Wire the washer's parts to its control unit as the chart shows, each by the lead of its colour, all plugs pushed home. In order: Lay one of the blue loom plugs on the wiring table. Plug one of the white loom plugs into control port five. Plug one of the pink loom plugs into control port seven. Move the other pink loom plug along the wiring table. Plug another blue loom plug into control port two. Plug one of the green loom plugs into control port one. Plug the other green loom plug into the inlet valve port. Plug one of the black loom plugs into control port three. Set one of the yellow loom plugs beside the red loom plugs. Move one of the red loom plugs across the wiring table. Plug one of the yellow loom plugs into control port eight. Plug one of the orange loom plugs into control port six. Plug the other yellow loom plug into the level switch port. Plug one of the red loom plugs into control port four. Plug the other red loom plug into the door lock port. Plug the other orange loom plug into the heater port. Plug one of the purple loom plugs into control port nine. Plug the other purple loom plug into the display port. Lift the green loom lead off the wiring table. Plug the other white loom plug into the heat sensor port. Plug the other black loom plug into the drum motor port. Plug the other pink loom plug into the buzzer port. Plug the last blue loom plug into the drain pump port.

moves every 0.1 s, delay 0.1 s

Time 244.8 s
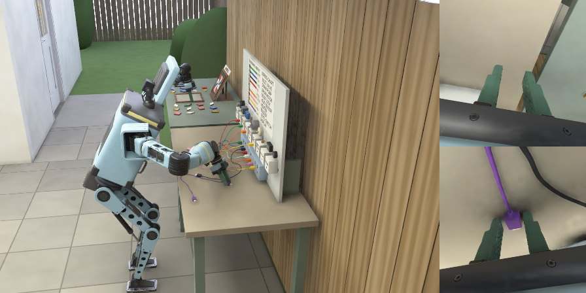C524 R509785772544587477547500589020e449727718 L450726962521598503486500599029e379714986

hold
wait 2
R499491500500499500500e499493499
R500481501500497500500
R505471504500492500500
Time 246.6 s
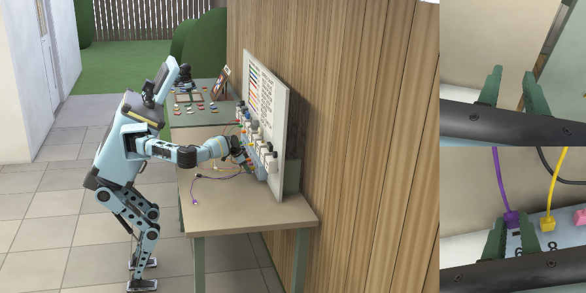C524 R539774786549587507486500599019e458723728 L450726962521598503486500599029e379714986

hold
hold
hold
hold
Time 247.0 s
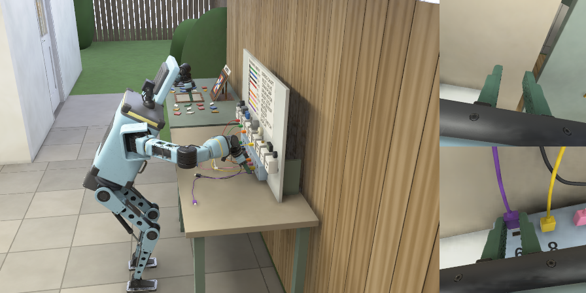C524 R539774786549587507486500599019e458723728 L450726962521598503486500599029e379714986

R506500500
R512499500
R513499500
R511500501
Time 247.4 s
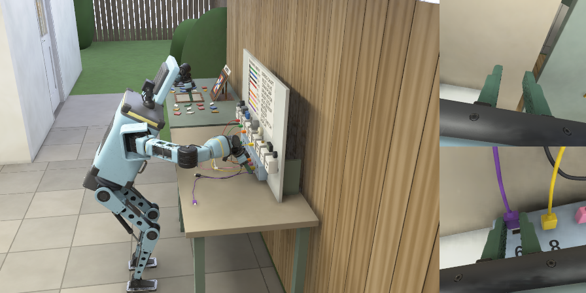C524 R542774786549587507486500599019e460723730 L450726962521598503486500599029e379714986

R511500502
R512500502
R513499502
R513500502
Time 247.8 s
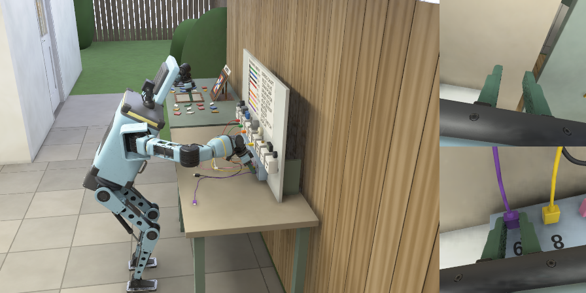C524 R545774787548588507486500599019e462724733 L450725962521598503486500599029e379714985

R506500500
R499500499
R498500499
hold
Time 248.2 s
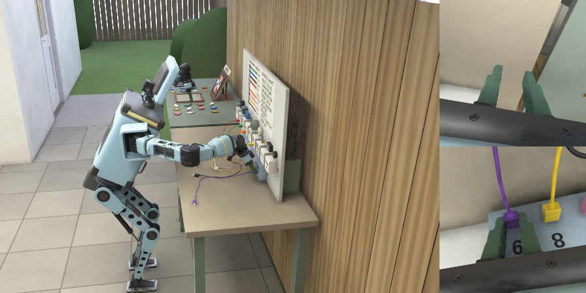C524 R546774787549587507486500599019e461724732 L451726962521598503486500599029e379714986

hold
R499499500500500500511
hold
hold
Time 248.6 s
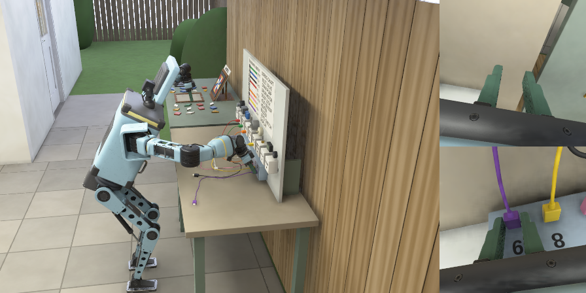C524 R546774787549587507486500599030e461724732 L450726962521598503486500599029e379714986

hold
R499499500
R493493497500502500500
R486487493500505500500
R475485486500511500500
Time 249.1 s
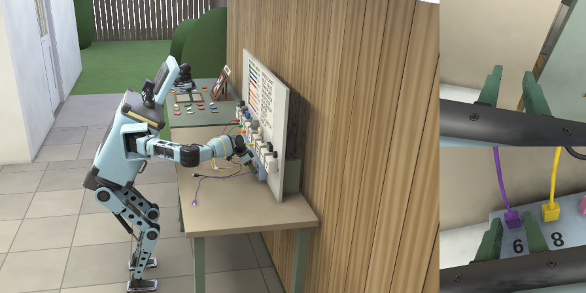C524 R544772786549587506488500599030e460722730 L451726962521598503486500599029e379714986

R466488478500518500500
R460493471500524500500
R457497468500527501500
R456499467500528501500e480496479
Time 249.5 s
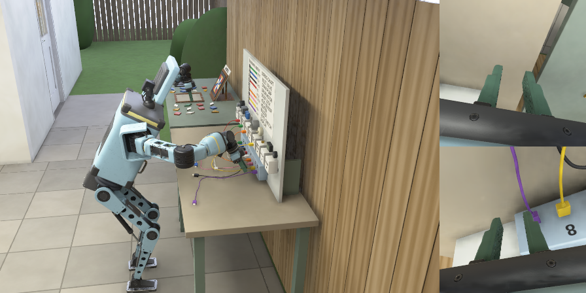C524 R529767776549587492517500599030e451721720 L450726962521598503486500599029e379714986

R456500467500529501500e482496483
R455500467500529501500
R455501467500529500500
R455501467500529501500
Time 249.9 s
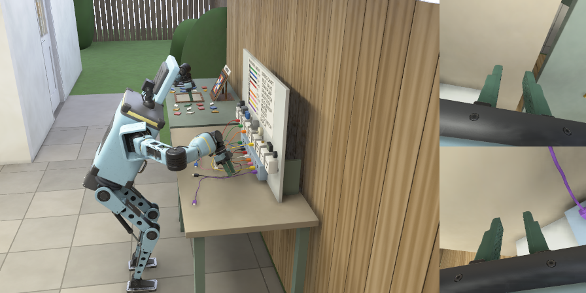C524 R509767762541587472556500583030e443720712 L450726962521598503486500599029e379714986

R454501467500530501500
R454501467499529501500
R453500467499530501500
R453500468500530501500
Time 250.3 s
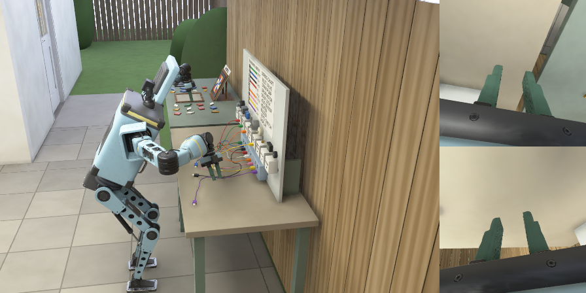C524 R489767748526586457586500552030e433722706 L450726962521598503486500599029e379714986

R455501470500528501500
R464502476500523501500
R473502482500518501500e481498492 Le500500499
R477502485500515500500e483494493 Le500500499
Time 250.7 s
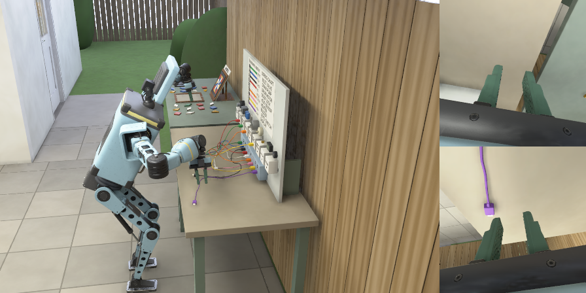C524 R472767737508587451599500516030e422722701 L450726962521598503486500599029e379714985

R480503488500513500500e485496494
R483505490500511501500e488498496 Le499498499
R490505493500507501500e493500499
R496502497500503500500e497501500
